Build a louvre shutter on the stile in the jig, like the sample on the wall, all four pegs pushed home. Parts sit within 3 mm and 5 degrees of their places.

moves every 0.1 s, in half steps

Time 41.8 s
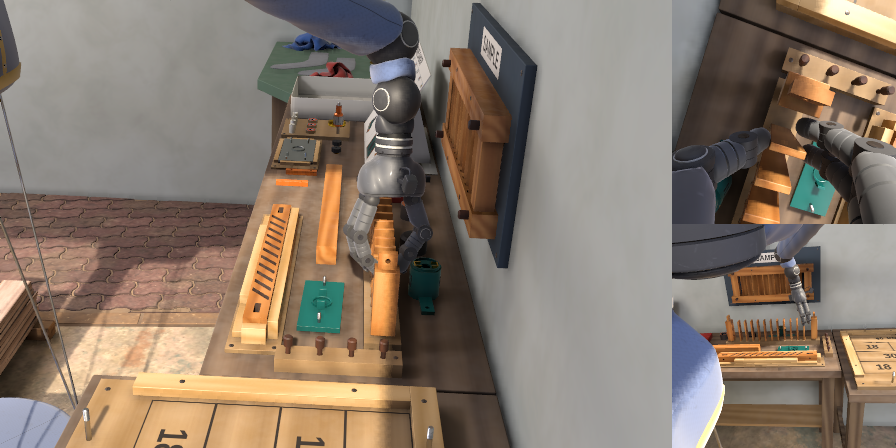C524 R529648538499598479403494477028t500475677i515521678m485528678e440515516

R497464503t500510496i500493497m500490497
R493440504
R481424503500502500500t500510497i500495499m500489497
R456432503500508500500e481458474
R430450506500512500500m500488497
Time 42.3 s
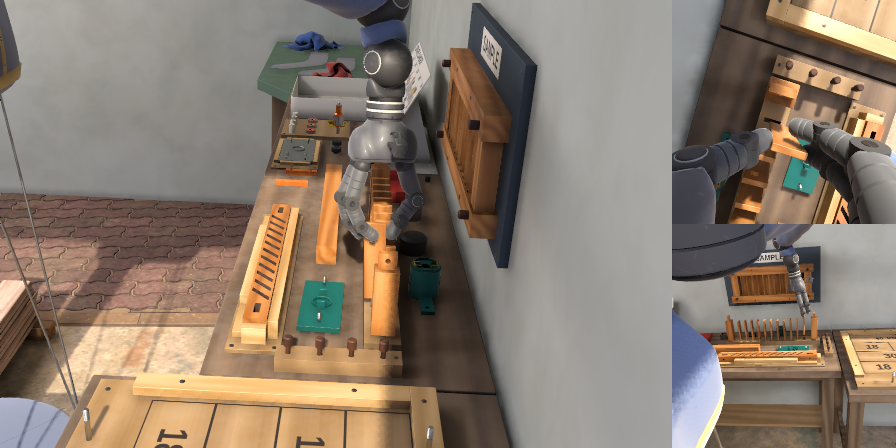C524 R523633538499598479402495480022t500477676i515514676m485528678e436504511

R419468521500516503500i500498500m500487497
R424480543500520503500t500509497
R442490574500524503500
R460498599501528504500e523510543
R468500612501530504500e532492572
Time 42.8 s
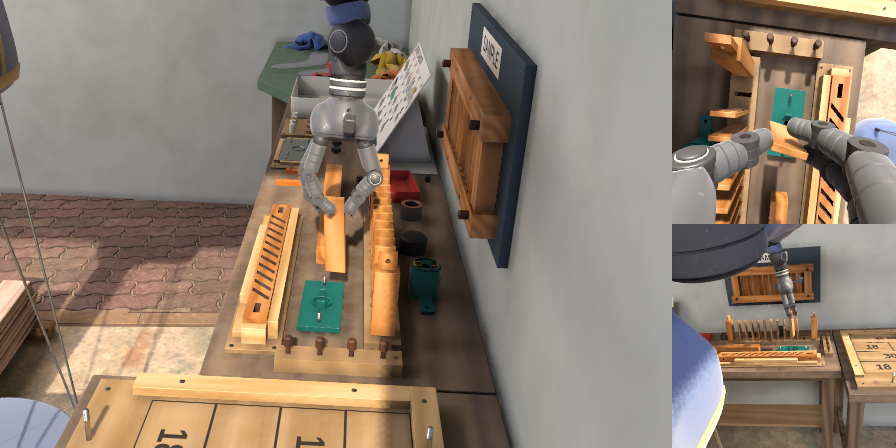C524 R507630555494598480400494501021t500477676i515512675m485529678e434501508

R471498612501530504500e529492572
R471496610501528502500m500486496e527502566
R469498607501528502500e524496569
R470498605501528502500e523496572
R471496610503528503500e524512566
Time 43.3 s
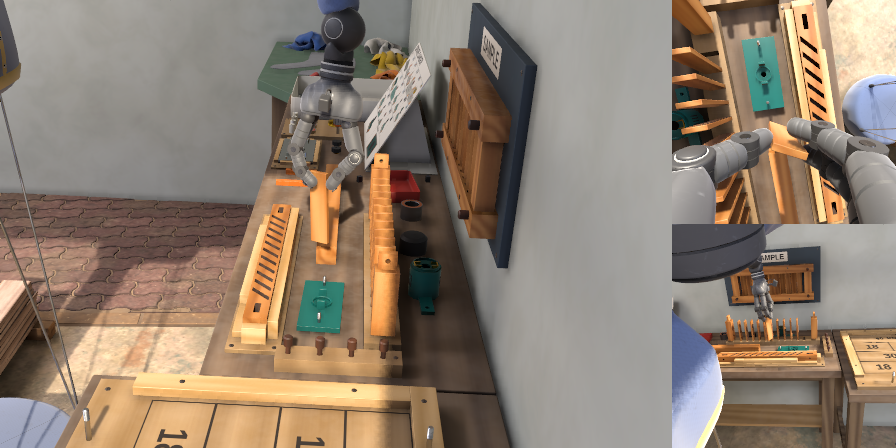C524 R499630584488598483404493528021t500477676i515512675m485529678e440497527

R473498611503528503500e521512566
R472500607501528502500e516498570
R465500599501524502500e515506558
R459502591501520502500e513518544
R453506578501512502500
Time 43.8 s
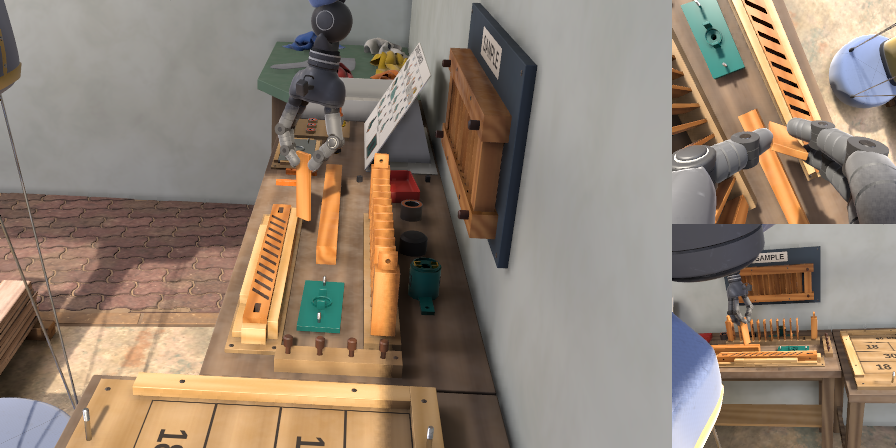C524 R490631611483598487413491549021t500477676i515512675m485529678e444498543

R450508565500506500500
R451510554502504499500
R450510547
R463508534
R475504523
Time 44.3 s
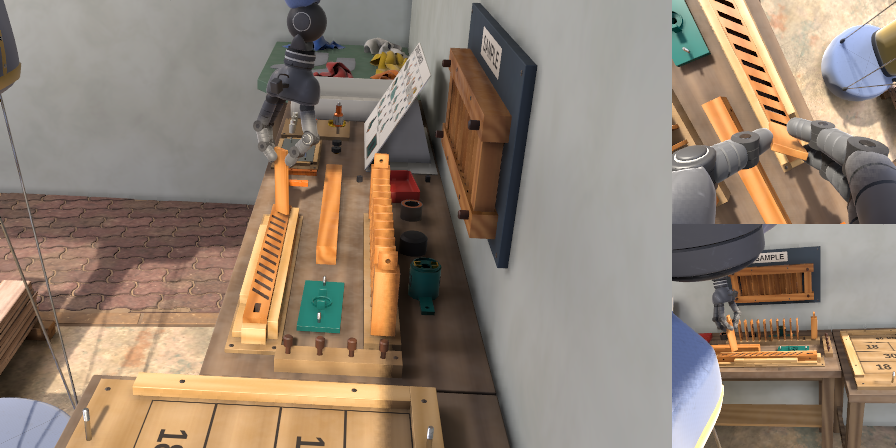C524 R479634623483598488414492550021t500477676i515512675m485529678e446502547

R487500513
hold
Rt500508498m500485496
hold
R498498501
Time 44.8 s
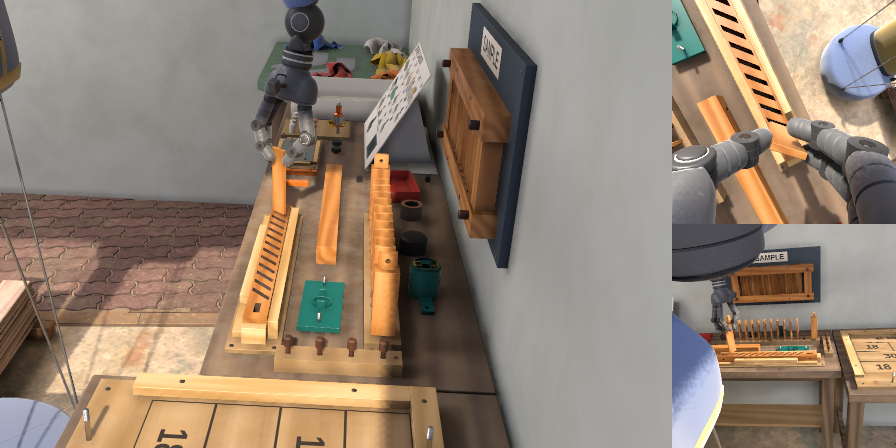C524 R478634624483598488414491550021t500477676i515512675m485528678e446502547

R499504498501500502500
R500512497503500503500
R500516497503502503500
R499518498
R497518500501500502500
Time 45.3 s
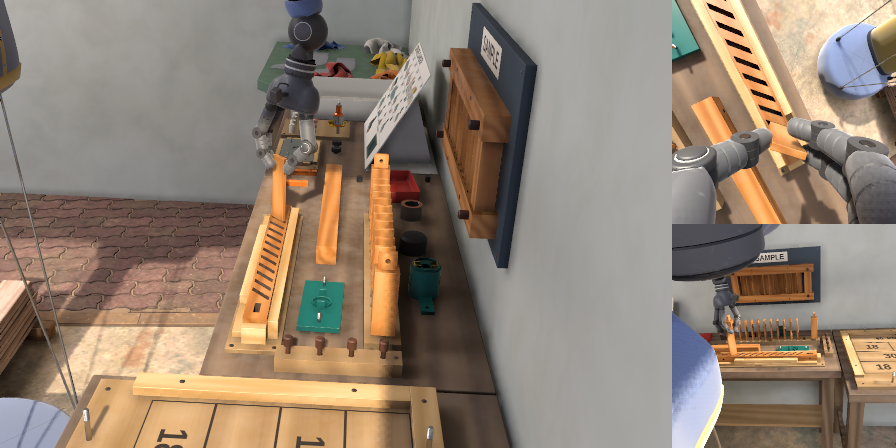C524 R479639623481598490415489551021t500477676i515512675m485528678e446505546

R498516501
R498512501
R498510501
hold
R497502503
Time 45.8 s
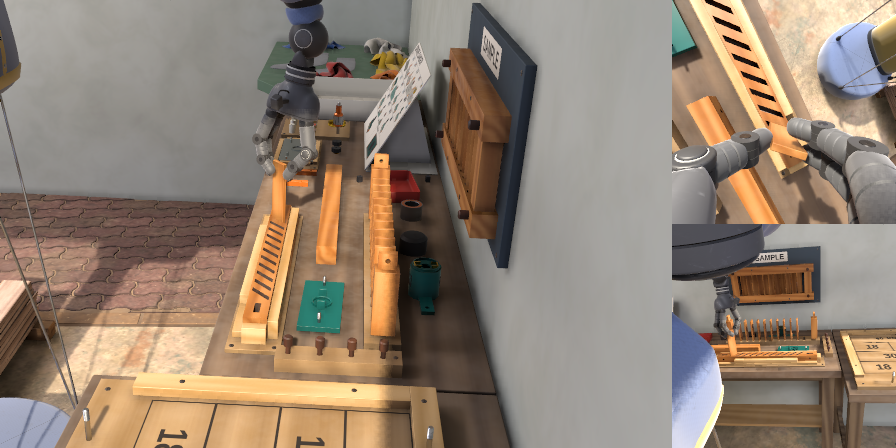C524 R479641623481598490415488551021t500477676i515512675m485528678e447508546

Re501498507
hold
hold
R498500501t500506499m500489497
R498498501t500502499m500496499
R498496501t500499500i500501500m500501500
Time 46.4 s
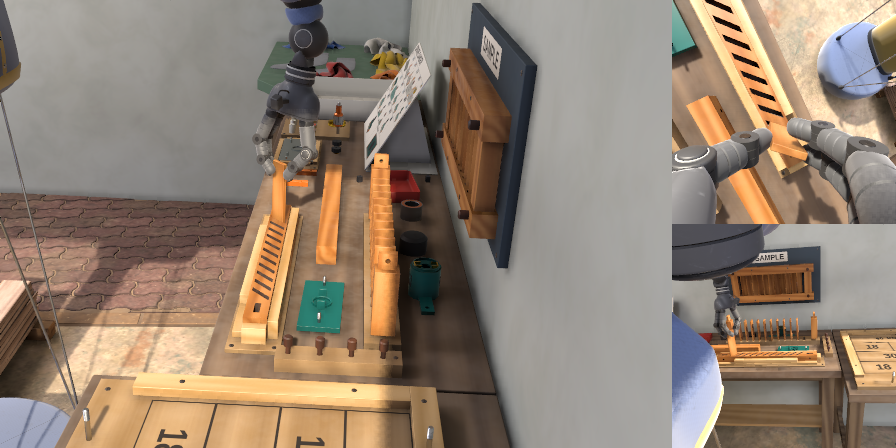C524 R479641623481598490415488551021t500477676i515512675m485528678e447507547

R496492501t500498500i500502500m500502500
R497480503t500497500i500504500m500503500
R498466501t500496500i500505500m500504500
R502456493500498500500t500493500i500515502m500506500
R510456481500494500500i500514502m500502499
